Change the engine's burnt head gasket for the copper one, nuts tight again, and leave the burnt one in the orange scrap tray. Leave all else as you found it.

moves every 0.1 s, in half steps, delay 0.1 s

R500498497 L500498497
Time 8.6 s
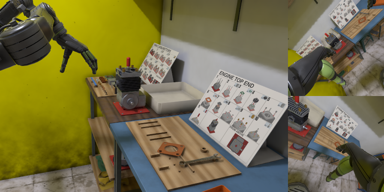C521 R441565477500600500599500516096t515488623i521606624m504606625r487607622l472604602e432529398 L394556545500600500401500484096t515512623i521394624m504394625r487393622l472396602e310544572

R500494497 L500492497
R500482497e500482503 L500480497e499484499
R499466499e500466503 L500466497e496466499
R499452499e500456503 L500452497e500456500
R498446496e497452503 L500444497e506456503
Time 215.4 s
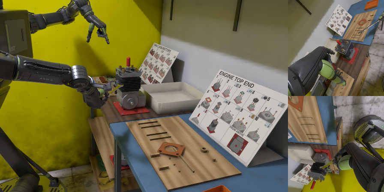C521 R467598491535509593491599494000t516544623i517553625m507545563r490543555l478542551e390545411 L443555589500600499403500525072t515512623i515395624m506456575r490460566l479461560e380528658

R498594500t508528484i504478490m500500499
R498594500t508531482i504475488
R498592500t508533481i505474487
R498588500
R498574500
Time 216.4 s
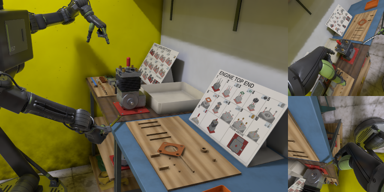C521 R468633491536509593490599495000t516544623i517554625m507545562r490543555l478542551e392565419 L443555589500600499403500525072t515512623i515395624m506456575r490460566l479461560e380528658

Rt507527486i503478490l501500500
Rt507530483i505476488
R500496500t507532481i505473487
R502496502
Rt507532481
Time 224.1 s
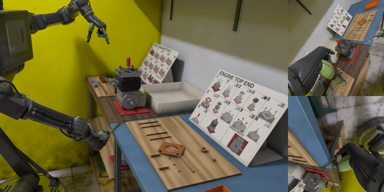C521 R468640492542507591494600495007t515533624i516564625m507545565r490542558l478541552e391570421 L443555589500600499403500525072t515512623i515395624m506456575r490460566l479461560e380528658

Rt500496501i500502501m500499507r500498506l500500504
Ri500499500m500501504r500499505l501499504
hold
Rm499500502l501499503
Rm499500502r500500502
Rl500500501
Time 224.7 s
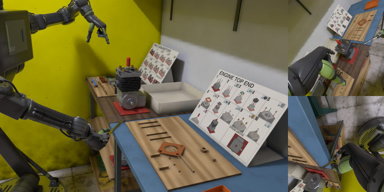C521 R468640492542507591494600495012t515528625i515566625m506544573r490540566l479539559e391570421 L443555589500600499403500525072t515512623i515395624m506456575r490460566l479461560e380528658

Rm500500502
hold
Rm500499501
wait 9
R489496478i500499500 L496498494500502498500t500491502i500515502
R478494459 L494498490500504498500t500488502i500517502
R476492453 L491496486500506500500t500488501i500515501
R480490457500498498500 L489496484500506500500t500490500i500511500
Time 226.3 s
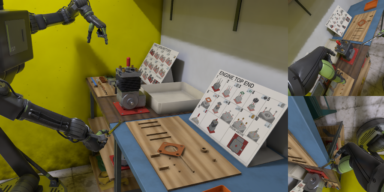C521 R465640486542507591494600495011t515528625i516565625m506543574r490540566l479539559e387569417 L442555588501600499404501527055t515503625i515409626m506456575r490460566l479461560e381528658

R487480471498486492500 L491498484500506500500t500491500i500511500
R497464486495472484500 L491500484500506500500t500490500i500511500
R502452492493462478500 L489500482500506500500t500490500i500511500
R502442490493456474500 L487498481500508500500t500491500i500512500
R500432490491452470500e514472497 L487498477500510500500t500491500i500511500
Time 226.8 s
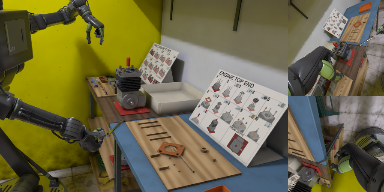C521 R463631480521507598509599491011t515528625i516565625m506543574r490540566l479539559e386566415 L440555583500600499405500533032t515488625i515426626m506456574r490460566l479461560e383528657

R500426490486448467500 L485498475500510500500t500491500i500507500
R498426494482446463500 L485498477500510500500t500490499
R494426498480444461500 L485498477500510500500t500499499i500503499l500500499
R488424505478444459500 L485498475500510500500t501488497i502514496m500500498r500500498l500499498
R482426509474444457500 L487498475500510500500t500496500i500501500m501500500r499500500l500500499
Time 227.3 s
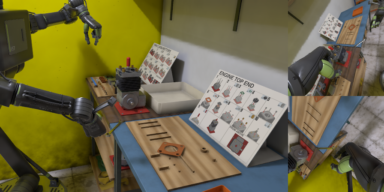C521 R460612478476523594547588491011t515528625i516565625m506543574r490540566l479539559e389556413 L437555576500600500409500542016t515477624i515436625m506456574r490460566l479461560e387526655

R477426515470444453500 L487498477500510500500i499497501m500500501e514490489
R473428519468446453500e499450488 L485500477500510500500t499500501m500500501r500500501l500500501
R467432524468450453500e493450486 L485498477500510500500
R463432528466454452500 L485498477500510500500
R461434528464456452500 L485498477500510500500i500499500
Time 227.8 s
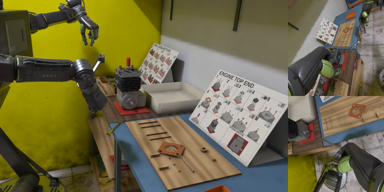C521 R452595482455565562583556502011t515528625i516565625m506543574r490540566l479539559e388543409 L434555569500600500414500550011t515472624i515436626m506456575r490460566l479461560e390525653

R459436528464460454500 L487498479500508500500
R457436528464466454500 L489498480500508500500
R457438528466470456500 L489498480500508500500
R457440528468474459500 L489498482500506500500
R457440526470478463500 L491498486500506498500
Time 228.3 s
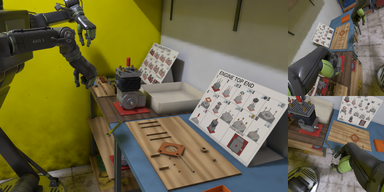C521 R442579488478595521596518520011t515528625i516565625m506543574r490540566l479539559e386533408 L431555563500600500418500557011t515471624i515436626m506456575r490460566l479461560e394524650

R459446524474482467500 L491498488500506498500
R465454520479486471500 L491500488500504500500
R473464515487492485500 L493500488500504500500
R480474511496496496500 L494498492500504500500
R488484505e502486506 L496498496
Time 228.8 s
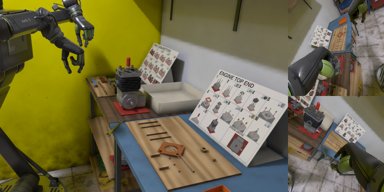C521 R433567492501600500595499530011t515528625i516565625m506543574r490540566l479539559e389527410 L429555560500600500421500561011t515471624i515436626m506456575r490460566l479461560e396523648

Re498488502 L498498498
R498498500
hold
hold
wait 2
R496500500 L498498502
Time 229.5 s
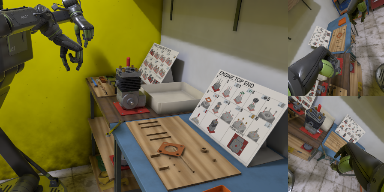C521 R433566492501600500595499531011t515528625i516565625m506543574r490540566l479539559e389526410 L429555560500600500421500561011t515471624i515436626m506456575r490460566l479461560e396523648

hold
hold
hold
B502499504
B509497515
B518495532
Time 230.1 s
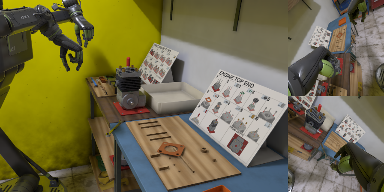C521 R433566493501600500595499532011t515528625i516565625m506543574r490540566l479539559e392526411 L429555560500600500420500560011t515471624i515436626m506456575r490460566l479461560e395523649

B526493547
B532492558
B536491564
B537491567
B536491565
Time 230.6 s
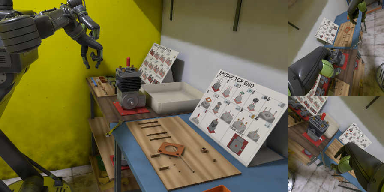C521 R456567509500600501586499550011t515528625i516565625m506543574r490540566l479539559e435526421 L438555574500600500410500543011t515471624i515436626m506456575r490460566l479461560e385523655

B532492558
B526494547
B518496533
B509498517
hold
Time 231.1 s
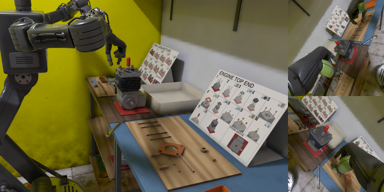C521 R472567527500600501576500565011t515528625i516565625m506543574r490540566l479539559e463526435 L443555588500600500403500526011t515471624i515436626m506456575r490460566l479461560e377523658

hold
hold
hold
hold
R504500501 L502500501
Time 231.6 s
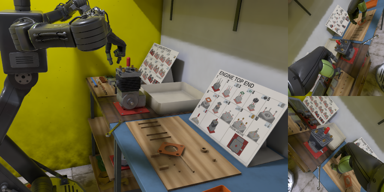C521 R471567527501600501576499565011t515528625i516565625m506543574r490540566l479539559e463526435 L442555588500600500403500526011t515471624i515436626m506456575r490460566l479461560e378523657

hold
hold
R499498502 L499500497
R519502518503500499500 L512514496497504497500
R541506534504502499500 L529530496496506494500
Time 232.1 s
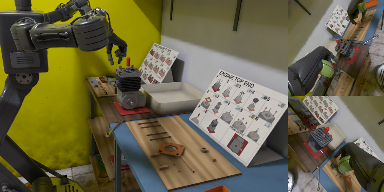C521 R473567528501600501576499565011t515528625i516565625m506543574r490540566l479539559e464526436 L443555588501600500404501526011t515471624i515436626m506456575r490460566l479461560e378524658

R560510552504502499500 L548544498492508493500
R573512563507502498500 L557552495491512490500
R575514568508504496500 L560554488491514490500
R571514568508506496500e527508561 L561552480491516490500
R555514576507508498500e526502574 L560540469493518491500
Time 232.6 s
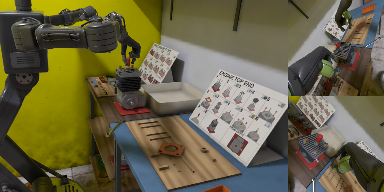C521 R491570545501600506578495563011t515528625i516565625m506543574r490540566l479539559e471529451 L458569586507599492407509536011t515471624i515436626m506456575r490460566l479461560e384534657

R536514581505512498500 L557526459496518492500
R517514575503512497500 L547514460498516495500
R505510557501510498500 L533508467499512497500
R499502532501506498500 L516502480e523496489
L503498492
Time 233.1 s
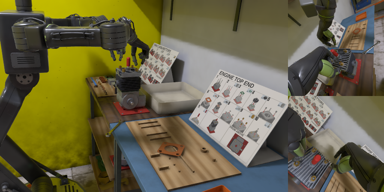C521 R499574564502600509583493555011t515528625i516565625m506543574r490540566l479539559e476531468 L471576577509599488414514548011t515471624i515436626m506456575r490460566l479461560e396537652

hold
hold
L498498499
hold
R494506500500502500500 L503506497
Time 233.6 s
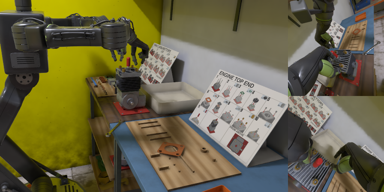C521 R499574564503600509583493555011t515528625i516565625m506543574r490540566l479539559e476531468 L471575577510599488414515548011t515471624i515436626m506456575r490460566l479461560e396537652

R482516502 L509516493
R480522503 L510524491
R485524501 L505526493501500498500
R491522501 L501524496
R494522500 L499520497
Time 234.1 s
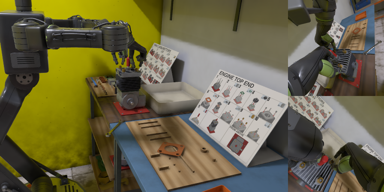C521 R496579565503600509584493554011t515528625i516565625m506543574r490540566l479539559e476534469 L473581575510599488414515548011t515471624i515436626m506456575r490460566l479461560e397540651

R496516499 L499514497
R499506497
hold
hold
hold
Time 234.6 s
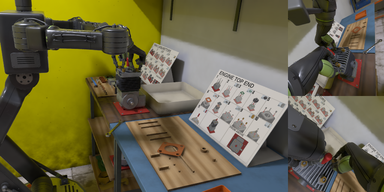C521 R495582565503600509584493554011t515528625i516565625m506543574r490540566l479539559e476535469 L474584575511599488414515548011t515471624i515436626m506456575r490460566l479461560e397541651

Rt500506500i500496500 Lt500496500i500505500
hold
Rt500506500i500496500 Lt500496500i500506500
Rt499505499i500496500 Lt500496500i500502500
Rt499505499i500496500 Lt500496500i500501499
Rt500501500i500499500 Lt500496500i500500499
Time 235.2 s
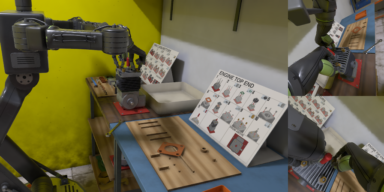C521 R495582565503600509584493554002t515535625i515560626m506543574r490540566l479539559e476535469 L474584575511599488414515548003t515466624i515439626m506456574r490460566l479461560e397541651

Rt501506498i501495498m500500499r500500499 Lt500500499i501504499
Rt501510496i502490496m500500497r500500497l500500498 Lt500496498i501509498m500500499r500500499l500500499
Rt501513495i502488495l501500497 Lt501491497i502514496m500500497r500500497l501500497
Ri502489496m500500497r500500497 Lt501488496i502515495
Rm500500497r500500497l501501497 Lm500500497r500500497l501499497
Rm500500497 Lm500500497r500500497l501500498
R498496499501490498500m500500497r500500497l500500498 L496498499501492503500t501489497m500500497r500500497l500500498
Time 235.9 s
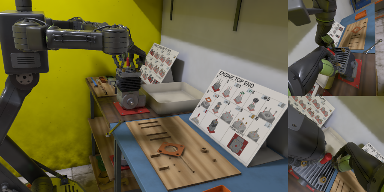C521 R495582565503600509584493554000t516536624i516559625m506544570r491540562l479540556e476535469 L474584575511599488414515548001t515464623i516441625m506456571r490460563l479460556e397541651

R498496499501474498500m500500497r500500497l500500498 L496498499501478503500m500500497r500500497l500500498
R498496499502456501500e496498471 L496498499502460505500
R499498497500438500500m500500497r499501497l500501498e494486470 L496500499502444507500m500500497r500500497l500499498
R498498499500428500500 L497500497502436507500
R498496499500428500500 L496498499502434505500m500500497r500499498l500499498
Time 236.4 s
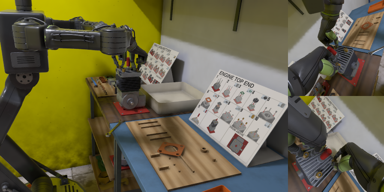C521 R496583565500600509557492582000t516537624i516559625m506544565r490540558l479540553e475534463 L474584575509599492402511516000t515464624i516441625m507456567r491460559l479460553e404541647

R500496500500428500500m500501498r500501499l500501499 L498498499501436504500
R499496502501428498500 L496500499501436504500m500500497r499499499
R497496501501424498500e503556537 L496500501501434503500e554500452
R497496501500418500500r500501499 L496500501500430500500
R497498501500412500500 L496500499500424500500t502489496m500499499r500499499l500499499e557478438
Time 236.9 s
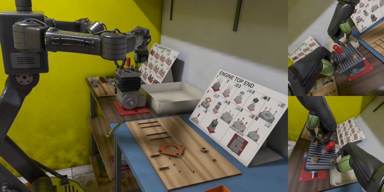C521 R496582565494600507491492599001t516537624i516560625m506545563r490541557l478542551e476544470 L474584575509600498411507456001t515465624i516442625m507456563r490459557l478459552e418542634

R497498503501406498500 L496500499499418502500e560448430
R496496501501412498500 L496498501501422503500e549442431
R496496501500428500500 L496498501502436501500i502512496r500498499e533454446
R496496501500454500500t502511497r500501500 L496498501500460500500
L496498501500484500500
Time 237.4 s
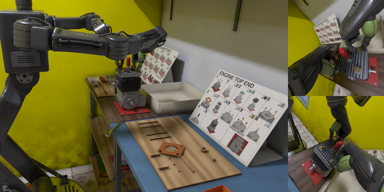C521 R496582565491600503425491566001t515536624i516559625m506545563r490542556l478542551e475543494 L474584575508600504457507410002t515465624i516443625m507455562r490457556l478458551e429531619

R496496501499496497500e498486512
Re499488508
hold
hold
hold
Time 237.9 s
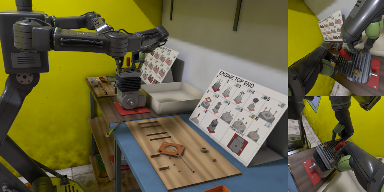C521 R496582565491600502422492563001t516536624i516559625m506545563r490543556l478542551e475541494 L474584575508600504460507409002t516465624i516442625m507455562r490457556l478458551e429531619

R496496499500504500500t502508498i501493498 L497498501500502500500t501492498i501508498e497486503
R496496499500508500500t500502500i500498500 L497498501500506500500t500498500i500502500e496482505
R494496498500520500500t500498500i500501500 L496498501500520500500t500501500i500498500e489486517
R496498499500538500500t500497500i500502500 L497500501500538500500t500503500i500496500
R497500497498566499500 L497500501500566500500
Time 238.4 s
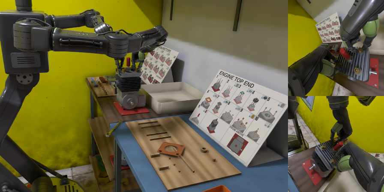C521 R496582565492600503434492575004t515533625i516561625m506545563r490543556l478542551e476543487 L474584575508600503446507416005t516467624i516440626m507455562r490457556l478458551e427527622

R497498497500590500500 L497496501498590499500e445490576
R496498499502592501500e498486406 L496496501498592499500
R496498499500584500500 L497496501500584500500i500499500m500501504r500502504l500501503
R496498499500578500500 L497498501501578498500m500501505l500502504e437502562
R498498499502574501500 L497498501498576495500
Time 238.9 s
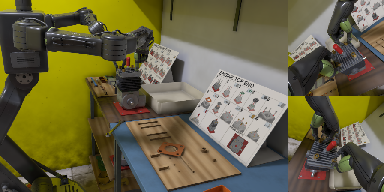C521 R496582565496600508508492599006t515533624i516562625m506545563r490543556l478542551e475538465 L473584575508600496402507480007t516469624i516437626m507456566r490458559l478459553e411526641

R496498499502572501500t500498500m500500502r500499501l500499501 L497496501498572493500i499500500r500500502l501501502
R494498500500570500500i499500500r500498504l500499504 L497498501498568493500m500500502
R496498499500564500500m500499507r500499504l500499503e501532509 L499498502496564492500r500500501e461498524
R498498499500558500500r500499503e503558520 L500498500496558492500
R501500498502556501500r500500502l500500502e502546529 L500496500496554492500i500501499
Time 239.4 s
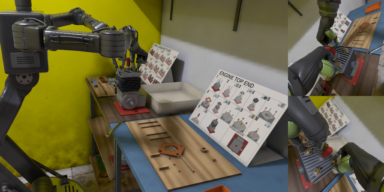C521 R495582565501600509564492577007t515531624i516563625m506544569r490541560l478540554e475540464 L473584575510599489410513542008t516469624i515436626m507456568r490459561l479460555e399526649

R498496499502556501500m500500502r500500502 L500496500496554494500
R498496499500554500500m500500502r500500502 L502496501498552495500
R496500499498552499500i500501500m500500502r500499503l500500502 L500498500499550497500r500500501l500500501e506550502
R496498499500542500500m500500502r500499503 L498498499499544497500m500500502r500500502l500500502
R498496499500522500500m500500502r500500503l501499503 L498498499499524497500t499501500l500501502
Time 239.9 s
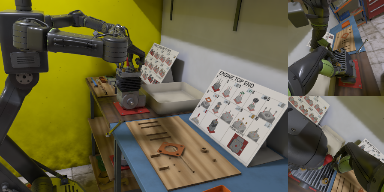C521 R495582565505599509592492538008t515531624i516563625m506543572r490540564l478540557e476543474 L474584576507598483438517577008t516469624i515437625m507456569r490459562l478460556e398533650

Rm500500502r500500502 Lm499500502r500500502l501501502
L496498494500502500500m499500502r500500502l500500502
Lm500500502l500500502
Lm500500502r500500502
Rt500505500i500495500 L500498500500502500500t500495500i500504500m500500503r500501502
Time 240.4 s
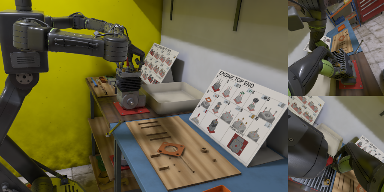C521 R495582565505600509593492536008t515531624i516564625m506543574r490540566l479539559e476543475 L474584575507598482441518579008t515470624i515437625m506456572r490459565l478461559e399534650

R498498499500498500500 L500498500500508500500
R498498499500496500500t500505500i500495500 L498498499500510500500i500504500
Rt500505500i500499500 Lt500496500i500499500
R499498497500492500500t500504499i501495499 L497498497502494501500t500496500i500499500
R498498499500476500500t501508497i502491497m500500498r500500498l500500498 L497500497502474501500t500499500i500503500
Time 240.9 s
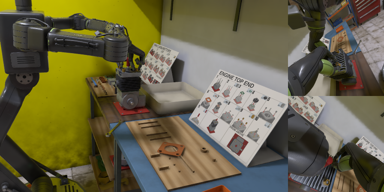C521 R495582565504600509592493539002t515535625i516560626m506543574r490540566l479539559e476543474 L474584576506598483444518581003t515465625i515438626m506456575r490460566l478461559e399535650

R499498497500460500500t501513495i502486495m500500497r500500497 L496500499502458501500t501495498i501508498m500500498r500500499l501500499
R499498497503450499500m500500497l501500497 L495498496501450503500t501491496i502513496m500500497r500500497l501500497e490476505
R499498497503448499500t501513496m500500497r500500497e496496464 L495498496502446505500t501488496i502514495m500500497e499502502
R498498499500446500500m500500497r500500497l501501498e498484471 L495498496502446505500m500500497r500500497l501500497e510516497
R498498499498442499500m500500497l500500498 L497498497502442505500m500500497r500500497l501499498
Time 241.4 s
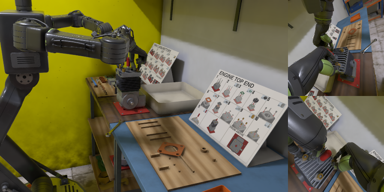C521 R495582565501600510565492575000t515536624i516559625m507544569r491540562l479540556e475541465 L473584575510599488413514548000t514463624i516440625m506456571r490460563l479461556e398532651

R499498497500436500500m500500497r500500497l500500498 L497498497504432508500m500500497l501499498
R499498497500428500500 L499498497503424510500t503489497m500500497r500500497l500500498
R500498500500426500500m500500497r499500497l500501498 L499498497502420507500
R500498500500424500500 L496498499501420504500t502489496m500500497r500500497l500500498
R498498499501422498500i502486495m500500497r500501498l500501498e505512544 L498498499499420502500e563496444
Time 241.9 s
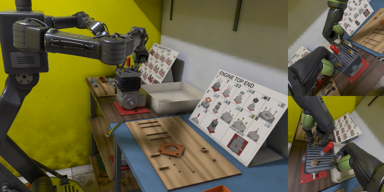C521 R496582565495600508505492600000t516536624i516559625m507544565r490540558l479540553e475544466 L473584575509600495402508481000t515464624i516441625m506456567r491460559l479461553e411533642

R497498501501414498500 L498498499499412502500m500500497r499499498l500499498
R497498501501404498500 L496498499501402503500e575484412
R497498501500406500500m500501499r499501499l500501499 L496498499501404503500t502487496m500500497l500499499e562450412
R497496501500418500500 L498498499502416501500m500499498r500499499l500499499e547442419
R496496501501444498500 L497496501501440498500e528458442
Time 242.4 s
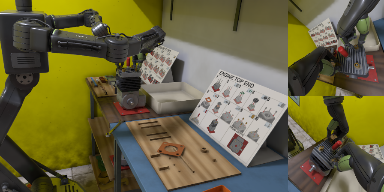C521 R496582565491600503430492571001t516536624i516559625m507545563r490541556l478542551e475543490 L474584575508600503450506414001t515465624i516442625m507455563r490459557l478459551e427524621

R496498501501474498500r500502499 L497498501501474498500
L497498501500494500500t502488496i502510497r500498499
hold
L497498501t502486496
R496498499500502500500t500506498i501493498 L497498501500502500500t501493498i501505498r500501500
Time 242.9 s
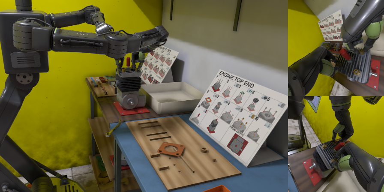C521 R496582565492600502422492563001t515536624i516559625m507545563r490543556l478542551e475542495 L474584575508600504460507408002t515465624i516442625m507455563r490457556l478459551e429522617

R496498499500504500500t501500500i500499500 L497498501500504500500t499500500i499500500e497490501
R496498499500514500500t500498500i500502500 L497498501500512500500t500502500i499498500e492474504
R496498499498528499500t500496500i499504500 L497498501500528500500t500503500i499496500
R497498497498552499500 L497498501500552500500e473482539
R496498499500580500500 L497498503500580500500i500499500
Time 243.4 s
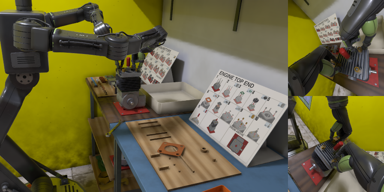C521 R496582565492600503439493579007t515532624i515563626m507545563r490543556l478542551e476544485 L474584575508600502440507420007t515468625i516438625m507455563r490458556l478459551e425517622

R496498499502594501500t500498500m500501503r500499502l500499501e500500396 L496498501500594500500t500501500m500500502r500501502l500501501
R496498499502590501500m500500505r500498506l501498505e497476414 L496498501498590499500t500501500
R496498499500584500500m500499508r500498504l500498504 L497496501498582499500i500499500m500499503r500500503l500501503
R496498499500578500500m499499504r500497504l501498504 L497498501499578497500m500500502r500500503l501501503
R496496499502572501500m499500502r500499505l501498503 L497498501498574493500m500500502l500500502
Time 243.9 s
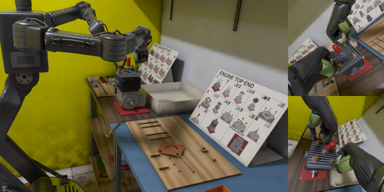C521 R496582565497600508516493598009t515530624i515564626m507544570r490540561l478539555e475539464 L473584575508600495401507489009t515470625i516437625m507454566r490459559l478460553e409518641

R496500499502570501500m500500502 L497498501499570491500m500500502r500500502l500500502
R496500501502564501500m500500502e499524502 L497498501498564493500m500503505r500501503
R498496499502556501500m500500502r500500502l500500501e501548515 L499498502498554495500m500502504
R499498497500550500500m500500502r500500501l500501501e501546522 L500498500496548494500m500501504r500500502l501500502
R498498499500548500500m500500502 L498498499496546494500r500500502
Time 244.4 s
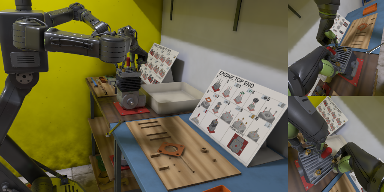C521 R495582565501599510566492575009t515530624i515564626m506544572r490540566l479538558e475544465 L473584575509599489411514544008t515470625i516436625m507457571r490460563l478460556e399520648

R497496501500546500500l500501501 L498496499498546495500
R498496499500546500500m500500501 L500498500498544495500l500501501
R498498499500546500500 L502498501499544496500e503558510
R496500499500544500500 L500498500499544497500m499500501r500500501l500500501
R498498499500528500500 L496498499498530499500m499500502l500500502e508552501
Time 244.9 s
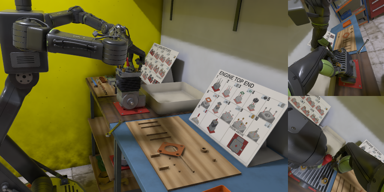C521 R495582565505599509592492539009t515530624i515564626m507544574r490540566l478539559e476545473 L474584576507598483437518575008t515470625i516437625m507457572r490460565l479461558e399528650

R498498499
L497498497r500500501
Lm500500501
hold
L499498497500502500500
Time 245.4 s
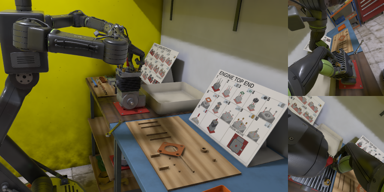C521 R495582565505599509593492536009t515530624i515564626m507544574r490540566l478539559e476545475 L474584576507598482441518578008t515470625i516437625m506457574r490460566l478461559e399531650

Rt500505500i501494500 L499498497500508500500t500494500i500504500
L498498499500522500500
Rt500505500i501493500 L498498499500526500500i500505500
R499498497500498500500t500505500i500498499 Lt500495500i499500500
R499498497500492500500t500503499i500495498 L499500497500494500500t500497499i500504499
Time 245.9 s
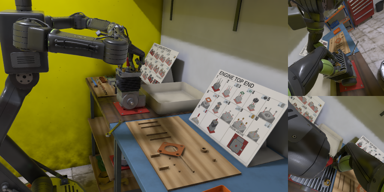C521 R496582565505599509593492536002t515534625i516559626m506544574r490540566l478539559e476545475 L474584576504598482452518586002t515465625i515439626m506457574r490460566l478461559e401534649

R497498497500478500500t501508497i502491497m500500499r500501499l500500499 L496498499501476498500t500492497i501509497m500500498r500500498l501500498
R499498497500468500500t501512495i502486495m500500497r500500497l501500497 L496498499502466501500t501488495i502513495m500500497r500500497e485462507
R499496497500464500500t501512496i503485495 L497498497502462501500t501488495i502514495m500500497l501500497e495438496
R499496497501464498500m500500497r500500497l501501497 L497498497502460501500m500500497r500500497e498420489
R498496499501464498500m500500497r500500497l501501498 L496498499501460503500t502488496m500500497r500500497l501500497e504414478
